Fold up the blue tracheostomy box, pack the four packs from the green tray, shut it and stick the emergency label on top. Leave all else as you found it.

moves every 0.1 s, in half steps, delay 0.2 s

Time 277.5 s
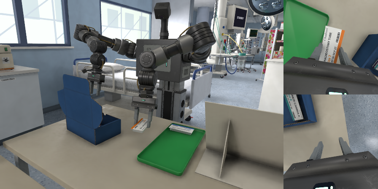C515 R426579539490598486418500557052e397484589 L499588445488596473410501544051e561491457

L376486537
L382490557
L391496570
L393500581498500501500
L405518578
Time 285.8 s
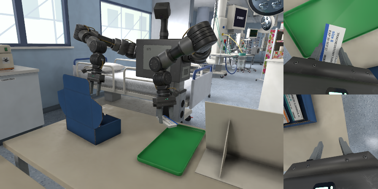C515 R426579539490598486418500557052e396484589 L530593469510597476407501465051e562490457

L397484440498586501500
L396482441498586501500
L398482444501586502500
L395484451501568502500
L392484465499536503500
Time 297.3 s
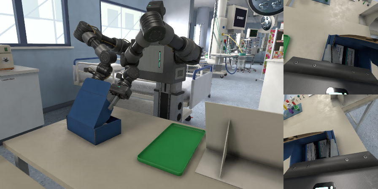C515 R419575498451565442426503567002e412484550 L462575463453566441420497560002e511481466

R499502498
L500500500
R500502500500500500517
hold
hold
hold
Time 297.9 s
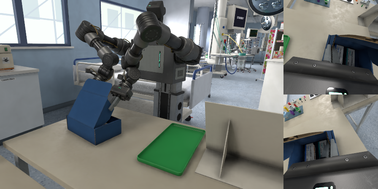C515 R419575498450564442426503567002e416484546 L462575463452564440420497560002e507481471

hold
hold
R505490504503502498500
R510476512509504492500
R518460521516506488500
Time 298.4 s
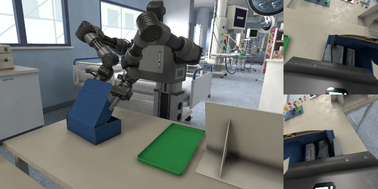C515 R419575498450564442426503567019e416484546 L462575463452565440420497560002e507481471

R522450526521504482500
R516456528523500480495
R501470528521498482500
R481488534508498476500e440484581
R463496543491498463500e395514636
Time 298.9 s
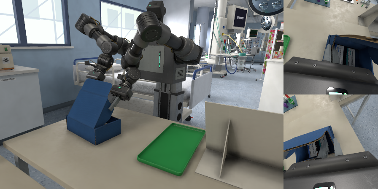C515 R423566503458578454428502569019e413473555 L462575463453565440420497560002e507481471

R457494551480498454496e373542684
R469458537487496458500e412522663
R490418511503490467500e470478609
R515394483517486475500
R533398470521488477490
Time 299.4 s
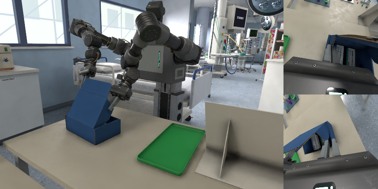C515 R416560513484584449430527566010e392475587 L461575463453565440420498560002e507481471

R546420454521488477500
R558446442520488475500
R568472432520488475500
R578490426518488476500e547496406
R582510424518488476500
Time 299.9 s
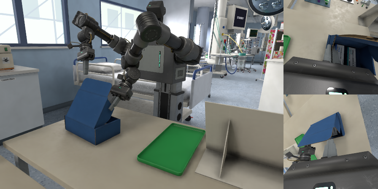C515 R426540502507593463429531564000e398464587 L462575463453565440420498560002e507481471

R574524431518488479500
R545532459512492485500
R517528486
R501516502
R499506503
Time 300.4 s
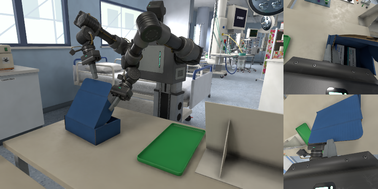C515 R442544487525594478429534562000e408468565 L462576462453565440420498560002e507481471

hold
L500498500500502504517
hold
hold
hold
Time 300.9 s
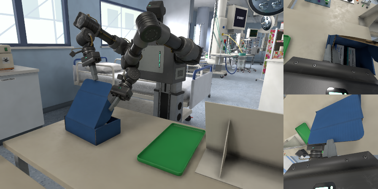C515 R442545488526594478429534562000e407469564 L462576462453565440420498560002e506481471

L500500500500500500500
hold
L501498502502500499500
L507484507507504496500
L514468515512506490500
L523454521518504484500
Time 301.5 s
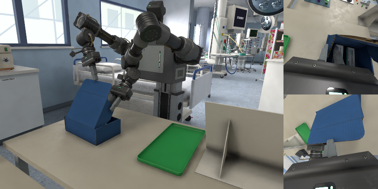C515 R442545488526594477429534562000e407469564 L462575463453565440420497560019e507481471

L525452524523502480494
L525462513523500480500
R501504502 L527478494522500486500
R506512510 L541494471529502505500e616498428
R515522519 L554500454538504523500
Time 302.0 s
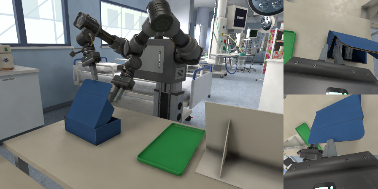C515 R442545488526594477429534562000e407469564 L467566467460578452421498562013e520469465

R524534527 L562506437535502525533
R538552537 L558518420519502507500
R545570547 L540530410502504489540
R540586555 L507538407494506480540e519528485
R536596553 L476542411493504478540e473524496
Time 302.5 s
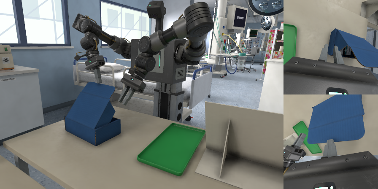C515 R447551493525594477429534562000e404472566 L480566455452583472424476560025e556477445

R533604543e488558481 L450544415494504480540e436524503
R530604533e492562477 L437544420493504481531e418536505
R521596522e494562475 L429542427493504481500e409548511
R515576516 L439534442494504483500e422544512
R505540508 L464518471e450524511
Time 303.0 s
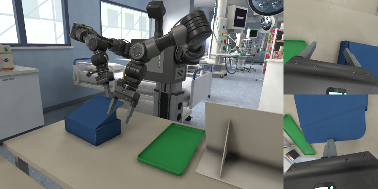C515 R456575504525594477429534562000e400485563 L473576433466589470424492565097e550484444

L487504491
hold
hold
hold
L468504525500498500500
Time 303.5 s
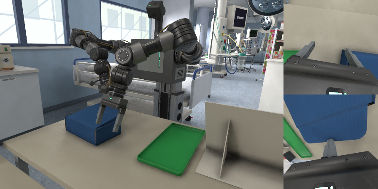C515 R458585506525594477429534562000e400492560 L465581426472591469425500566100e539490445

L439508549500496500500
L420510568
L421510565499496498500
L421510565
L422510564500496500500
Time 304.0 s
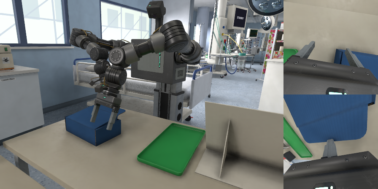C515 R458584506525594477429534562000e400492560 L456582433473591468424500565100e529492449

L422512564e421514558
L422510564498496501500
L422510564
L426514562
L448530531500498500500
